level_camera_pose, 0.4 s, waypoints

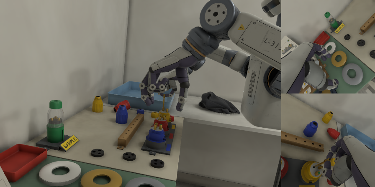R 133 244 1074, -5 100 3, -84 -6 53, 0, tips 18 35 106, 19 55 108, 7 45 63, -10 43 56, -22 41 51. L 70 137 549, 0 100 0, 90 0 -44, 60, tips 15 -9 125, 24 -84 126, 6 -84 126, -10 -40 66, -22 -39 59. Camera 1171, 2 21 98, 100 -9 0
R533561518495600503416494553000t500500500i500500500m500500500r500500500l500500500 L518534387500600500590500456060t500500500i500500500m500500500r500500500l500500500

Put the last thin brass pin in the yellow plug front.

R533565518495600503416494553000t500505498i500496497l501499500 L517534387500600500590500456059
